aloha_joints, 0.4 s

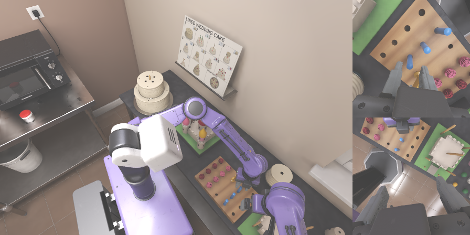R joints 95 64 116 128 -23 -131 64, 372 -198 351, 8 11 -99, 78 -62 0, 94. L joints 109 -3 55 79 -36 -70 -51, 472 -75 123, -6 -6 -100, -70 71 0, 34. Torso joints 764. Base. Camera 61 -216 1073, 27 55 -79, 89 -45 -2
[1.906, -0.052, 0.963, 1.374, -0.629, -1.221, -0.884, 0.37, 1.650, 1.125, 2.021, 2.242, -0.405, -2.288, 1.117, 1.00, 0.764, 0.000, 0.000, 0.000]

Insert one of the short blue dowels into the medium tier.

[1.840, -0.062, 0.955, 1.332, -0.678, -1.205, -0.904, 0.37, 1.647, 1.127, 2.022, 2.245, -0.408, -2.285, 1.115, 1.00, 0.765, 0.000, 0.000, 0.000]
